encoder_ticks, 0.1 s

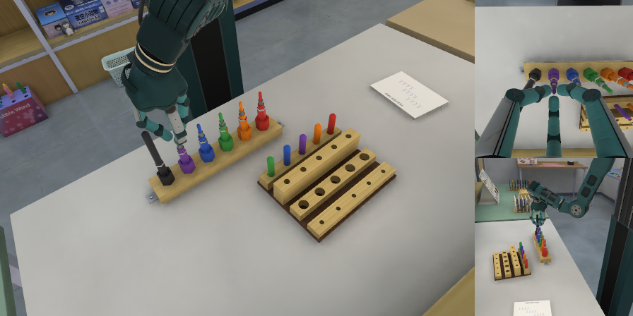R joints 41 13 98 -40 -101 -109, 316 -300 135, 0 0 -100, 56 83 0, 11, tips 0 -13 151, 13 7 151, -11 7 151. Torso joints 817. Camera 746 -411 546, -56 31 -77, 59 80 -11
2518,2192,3163,1588,897,805,11,0,-13,151,13,7,151,-11,7,151,817

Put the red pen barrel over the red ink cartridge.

2506,2225,3193,1583,856,752,20,0,-18,152,16,9,152,-16,9,152,817
